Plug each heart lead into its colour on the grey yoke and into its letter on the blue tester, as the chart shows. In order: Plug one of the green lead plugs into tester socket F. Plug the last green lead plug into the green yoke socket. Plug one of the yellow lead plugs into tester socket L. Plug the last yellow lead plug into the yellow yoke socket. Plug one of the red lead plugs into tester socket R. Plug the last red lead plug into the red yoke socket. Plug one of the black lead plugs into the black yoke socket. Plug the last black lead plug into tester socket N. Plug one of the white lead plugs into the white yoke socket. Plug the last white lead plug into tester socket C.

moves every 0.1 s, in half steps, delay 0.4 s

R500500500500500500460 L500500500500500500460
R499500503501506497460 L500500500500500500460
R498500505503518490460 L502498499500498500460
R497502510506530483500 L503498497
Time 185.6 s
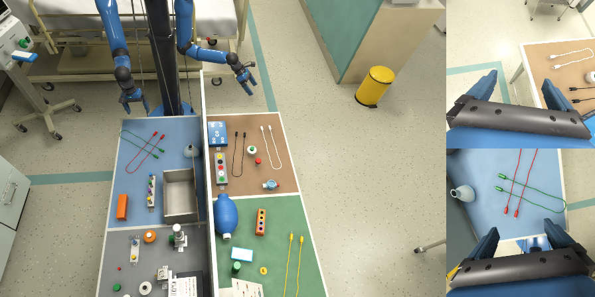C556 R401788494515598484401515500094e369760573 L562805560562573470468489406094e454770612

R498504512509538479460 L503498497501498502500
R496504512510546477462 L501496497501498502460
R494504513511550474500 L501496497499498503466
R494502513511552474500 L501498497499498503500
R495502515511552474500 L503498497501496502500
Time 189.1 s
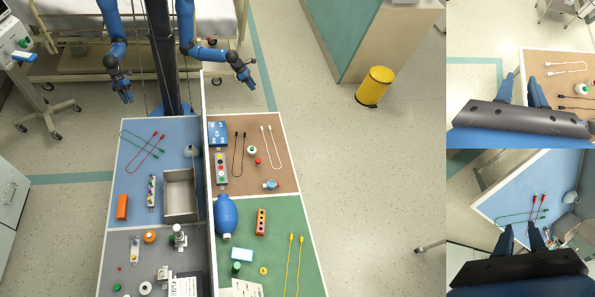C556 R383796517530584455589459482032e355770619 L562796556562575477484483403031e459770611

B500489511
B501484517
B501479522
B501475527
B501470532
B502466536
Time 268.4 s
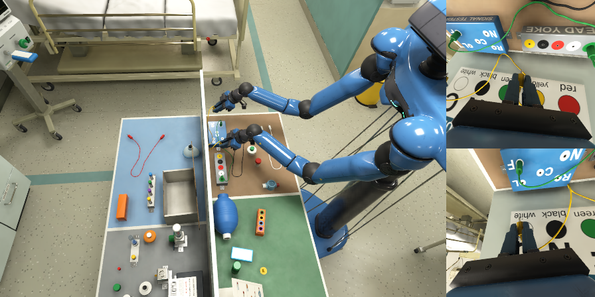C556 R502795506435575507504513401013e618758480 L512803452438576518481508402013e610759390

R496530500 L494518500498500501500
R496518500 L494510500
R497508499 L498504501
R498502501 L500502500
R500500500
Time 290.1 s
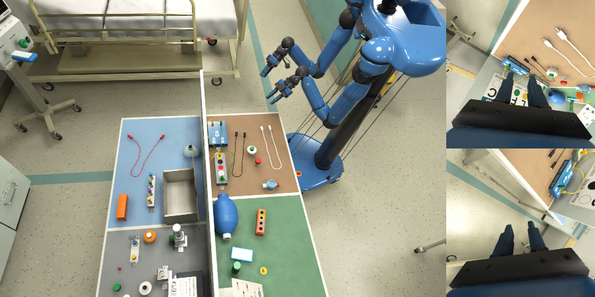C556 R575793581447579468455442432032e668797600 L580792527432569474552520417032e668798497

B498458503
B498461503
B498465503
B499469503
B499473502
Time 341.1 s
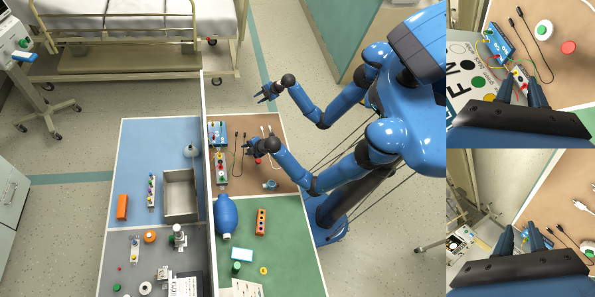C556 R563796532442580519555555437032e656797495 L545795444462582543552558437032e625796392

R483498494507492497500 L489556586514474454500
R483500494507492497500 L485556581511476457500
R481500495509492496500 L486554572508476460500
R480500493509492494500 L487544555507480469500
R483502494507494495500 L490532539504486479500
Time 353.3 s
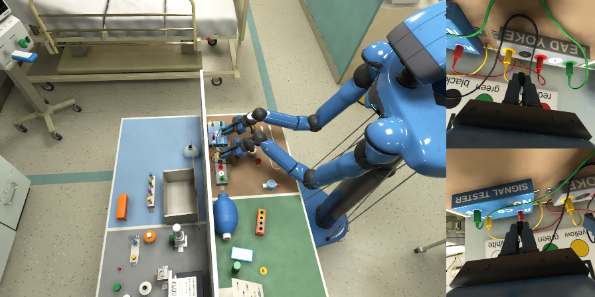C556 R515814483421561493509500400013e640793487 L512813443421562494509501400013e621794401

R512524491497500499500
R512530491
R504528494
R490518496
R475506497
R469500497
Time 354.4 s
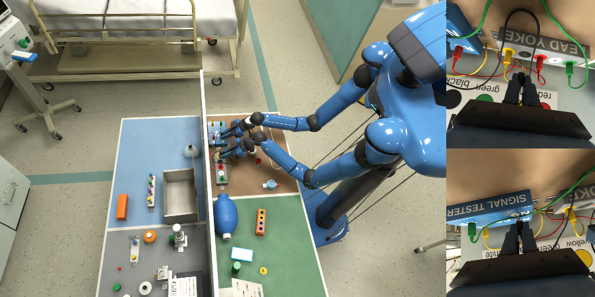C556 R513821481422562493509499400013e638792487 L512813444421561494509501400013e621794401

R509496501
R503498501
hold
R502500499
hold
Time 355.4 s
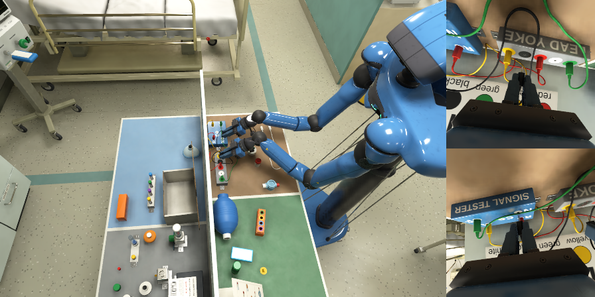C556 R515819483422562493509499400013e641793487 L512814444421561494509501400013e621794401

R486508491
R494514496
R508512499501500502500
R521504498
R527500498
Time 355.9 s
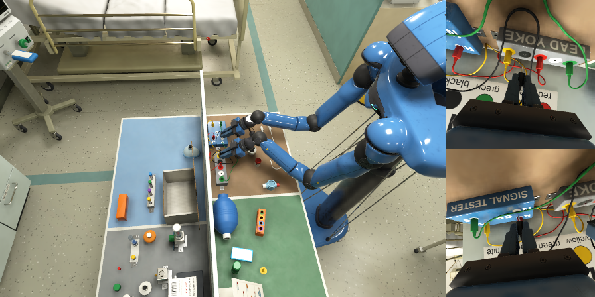C556 R513819482422562493509499400013e639792487 L512813444421561494509501400013e621794401

R528500500
R528500500
R526500500
R525500499
R525500499
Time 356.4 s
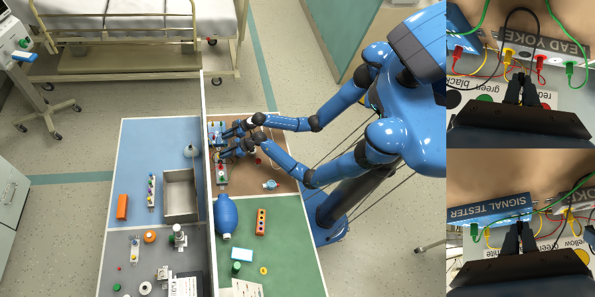C556 R516821481421561493509500400013e642793487 L512813444421561494509501400013e621794401

R527500498
R523498499
R501494502
R478494504
R468494506
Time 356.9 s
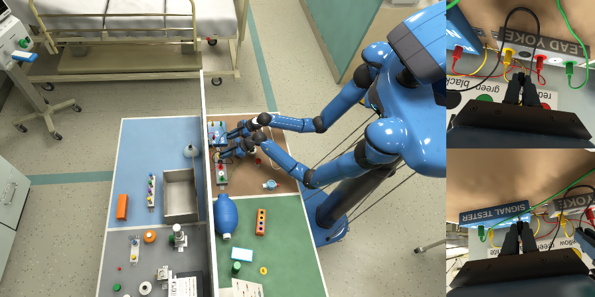C556 R523821481421561493509500400013e649796487 L512813444421561494509501400013e621794401

R468496506
R471496507
R474492506
R482490503
R487492501
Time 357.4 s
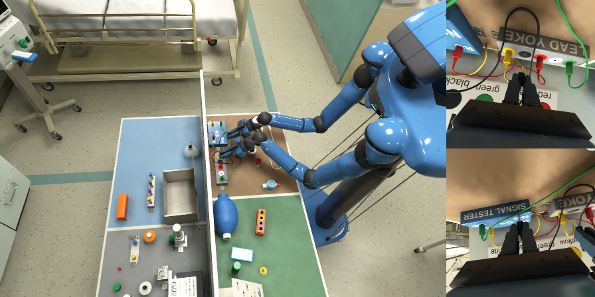C556 R522820481421561493509500400013e648795487 L512813444421561494509501400013e621794401

R494494500
R498496501
hold
R500498500
hold
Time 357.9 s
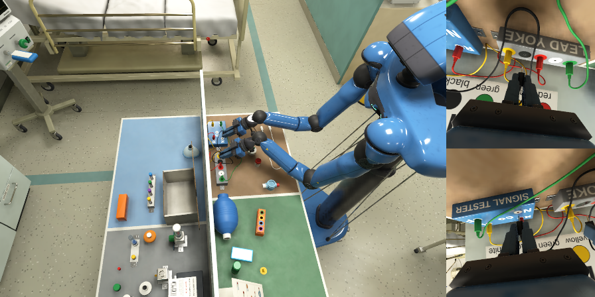C556 R516819483421561493509500400013e641793487 L512813444421561494509501400013e621794401

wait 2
R499506498 L499514498
R497512499 L499528498
R498514501501500497500 L499528498
R500512500 L500520500
R502512499 L502516499499500498500
R502512499 L502514499
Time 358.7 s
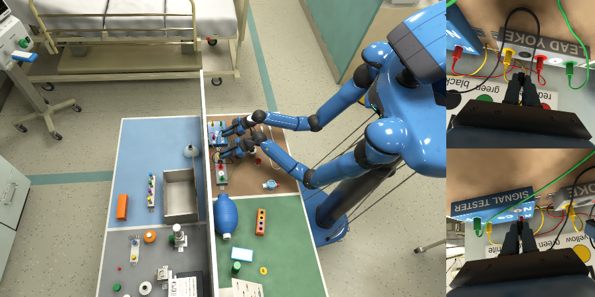C556 R515819483421561493509500400013e641793487 L512815444421561494509501400013e621794401

L500512500
R500504500 L500512500
L500508500
hold
hold
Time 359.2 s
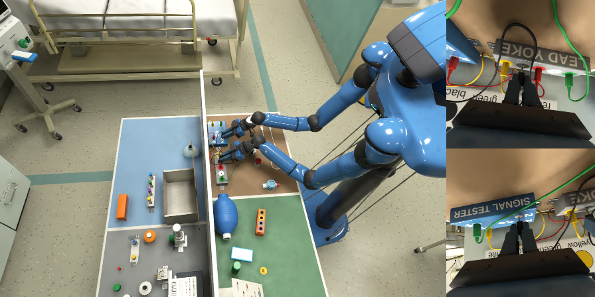C556 R515822483422562493509500400013e641793487 L512821443422562493509500400013e622794400

R500510500 L500512500
R500518500 L500518500500500496500
R500522500500500496500 L500524500
R500522500 L500524500
R500530500500500494500 L500530500500500494500
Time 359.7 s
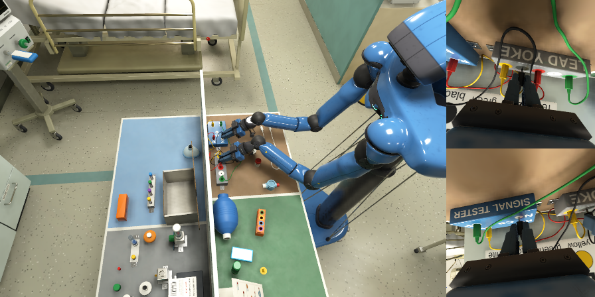C556 R515822483421562493509500400013e641793487 L512822443421561493509500400013e622794400

R500534500499500492500 L500536500501500491500
hold
R500526500
hold
hold
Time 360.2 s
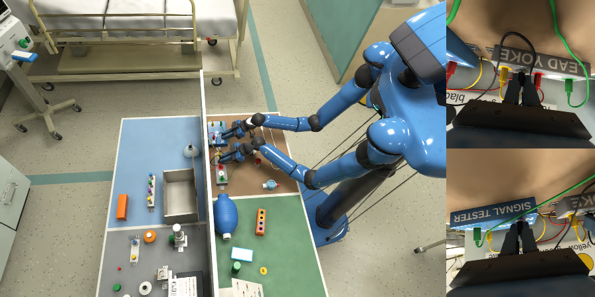C556 R515825482421561494508500400013e641793487 L512823443421561493509500400013e622794400

R500520500500500494500 L500520500500500494500
R500512500500500496500 L500512500
R500504500499500496500 L500504500499500496500
R500498500499500498500 L500498500499500498500
L500498500500500500500
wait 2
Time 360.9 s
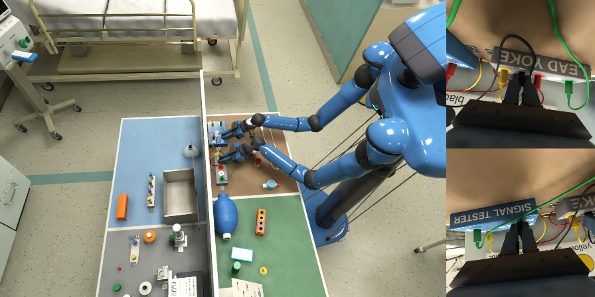C556 R515825483421561494508500400013e641793487 L512824443421561493509500400013e622794400

R500498500500500500519 L500496500500500500519
hold
hold
hold
hold
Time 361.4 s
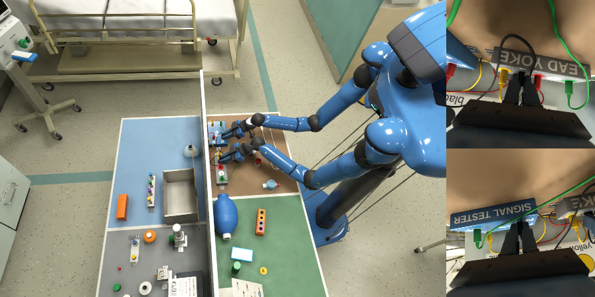C556 R515825483421562493508500400013e641793487 L512824443422562493509500400013e622794400

L502502499
R504496500 L509494501
R511488500 L524478501
R520482501 L542462503506498498500
R527476502 L558448505517494493500
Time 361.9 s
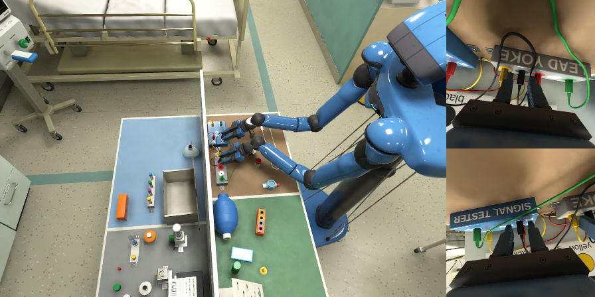C556 R515824483421561493508500400032e641793487 L512824443421561493509500400032e622794400

R530470505 L562446505529488486500
R530468512502498499500 L561452508542482481500
R528466521507494497500 L558460516551480476500
R523464532511492496500 L558468526554480472500
R520464539516490496500 L560476536553480470500
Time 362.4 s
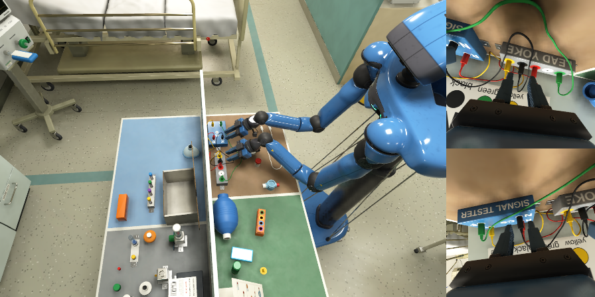C556 R520820483421562493508500400032e645794487 L522814444424565496512509401032e627795398

R519466542519486494500 L563484546550480469500
R521466543522484491500 L566490553549480467500
R523468542525484492500 L568496557549480466500
R525474542527482491500 L567498560548480464500
R526482539529482491500 L567498560546480460500
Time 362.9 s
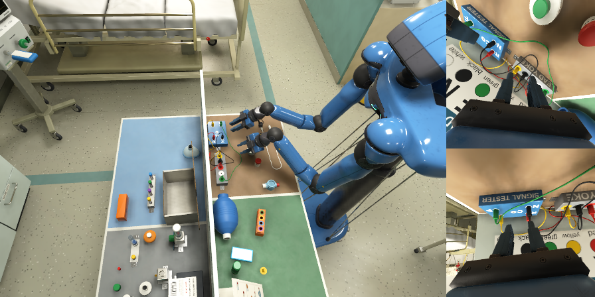C556 R527810491424565494516510402032e648795489 L539805451440578518536547419032e629796396

R527486535529482491500 L567498560544480459500
R528490532529482491500 L569502559542480460500
R529492529529482491500 L568508557541480458500
R529492529528482489500 L566516558541478456500
R529494529528482489500 L564528558536476455500
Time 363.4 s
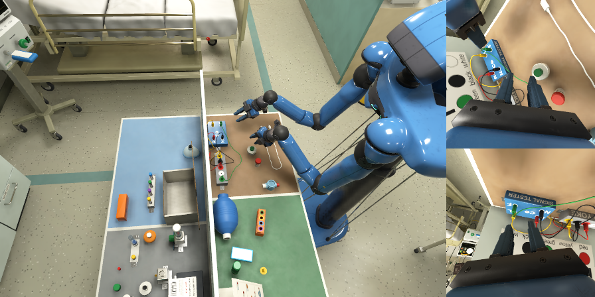C556 R534803502430572499534531411032e647795491 L558804467462581545568557454032e631797395

R529494529529482491500 L561542562532476455500
R529494529527482491500 L557552563526476457500
R529494529527482491500 L552558561521476461500
R530494531528482489500 L544554551515480468500
R529494529528480489500 L532540537510486477500
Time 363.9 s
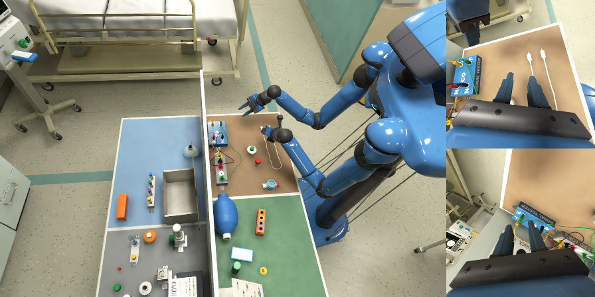C556 R542801511437577507552549430032e647795493 L576809483482571568594533490032e637798391

R528492528528480489500 L521528526507490484500
R529494529526482490500 L513518516503494492500
R526494528525482488500 L508508510502496495500
R526494526525484488500 L502504506
R524492523522486489500
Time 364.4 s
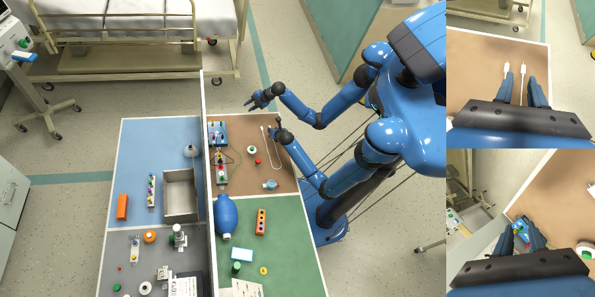C556 R550799519442580517568559456032e649795493 L588822497489565575599503511032e641798389

R522494522518488491500 L500500500
R518496519517488493500
R514496514513490495500
R510496509507494495500
R504498505503498497500
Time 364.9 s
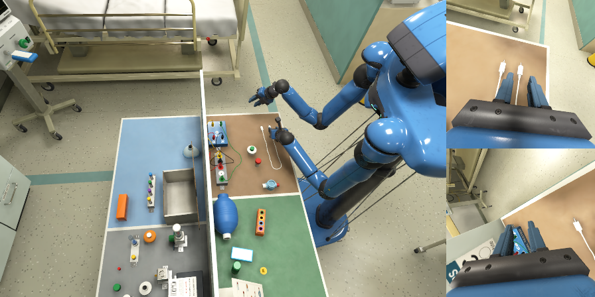C556 R557797526447581526579558481032e651796493 L590824499490564576599500514032e641798389

R500500500
hold
hold
L498512512
L497524525
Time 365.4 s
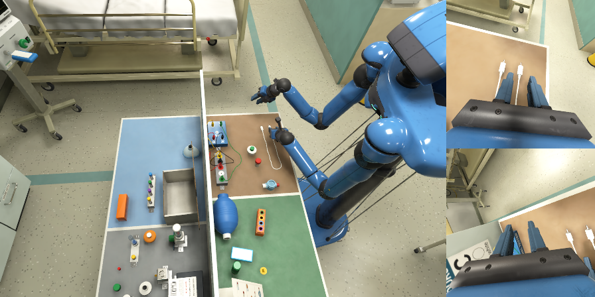C556 R560797529449581530583556491032e652796493 L590824499490564576599500514032e641798389

L496530534500498500500
L495534536498498501500
L495528532
L496520523
L498514516
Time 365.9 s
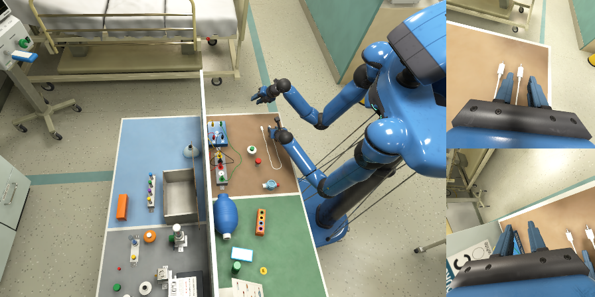C556 R560797529449581530583556491032e652796493 L589827503490564576599500514032e640798391

L499512509
hold
hold
hold
L500504500500500500468
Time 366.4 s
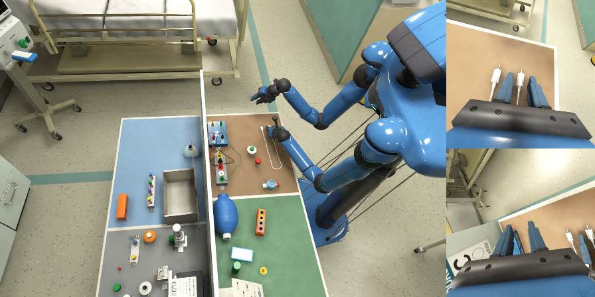C556 R560797529449581530583556491032e652796493 L588834510489565576599500515032e637797397

hold
hold
hold
hold
hold
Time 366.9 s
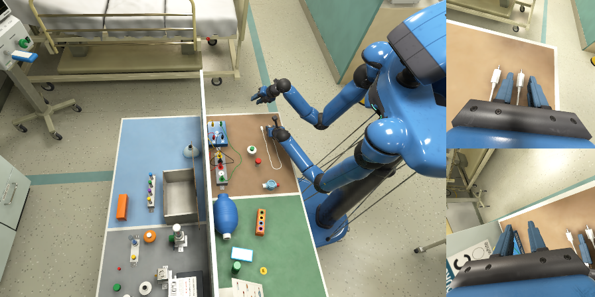C556 R560797529449581530583556491032e652796493 L588834510489564576599500515032e636797397

hold
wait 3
L500482500
L499460496
L493440481503498501500
L488430460503496503500
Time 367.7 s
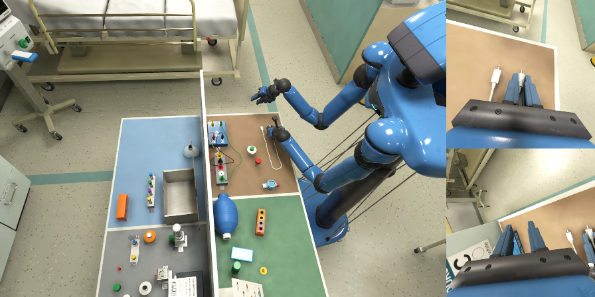C556 R560797529449581530583556491032e652796493 L588834510489564576599500515013e636797397

L482422445504496505500
L476418441502496506500
L474420439500494504500
R502502499502500499500 L470422441498494505500
R505514491510500494500 L464426437492492507500
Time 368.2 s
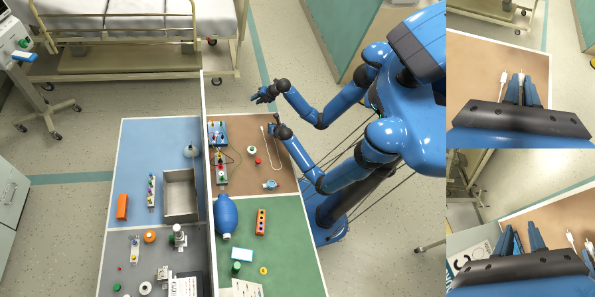C556 R560797529449581529583556491032e652796493 L586820504486563577599501516013e638798394

R512528480518500486500 L460434432488490509500
R522542470527500476500 L454448422485490510500
R528550461534498471500 L449464410478488511500
R531558453538496466500 L447484405476486510500
R536562451538498461500 L444500404476484510500
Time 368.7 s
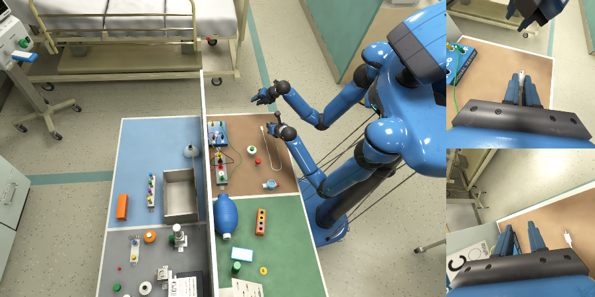C556 R561799528452581534585553494032e653796493 L578799486478564574597508522013e639798390

R537558453536498462500 L444510404476484510500
R535552458534498467500 L446516403475484508500
R526538468528498474500 L448522402473484509500
R519526477520498481500 L451528403473486507500
R514516486513500489500 L456534410474486504500
